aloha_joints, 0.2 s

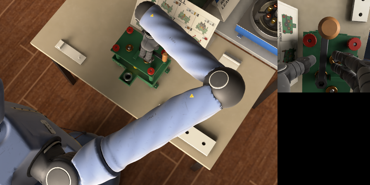R joints 112 30 -119 112 -69 12 -11, 696 -126 997, -2 -2 -100, -100 -2 2, 34, tips 0 -29 176, 15 27 178, -15 27 178. Torso joints 738. Base. Camera 196 -504 2509, 19 20 -96, 59 -81 -5
[1.951, 0.517, -2.071, 1.962, -1.199, 0.205, -0.199, 0.22, 0.000, -0.029, 0.176, 0.015, 0.027, 0.178, -0.015, 0.027, 0.178, 0.738, 0.000, 0.000, 0.000]

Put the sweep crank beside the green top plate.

[1.972, 0.520, -2.057, 1.966, -1.215, 0.229, -0.199, 0.22, 0.000, -0.029, 0.176, 0.015, 0.027, 0.178, -0.015, 0.027, 0.178, 0.738, 0.000, 0.000, 0.000]
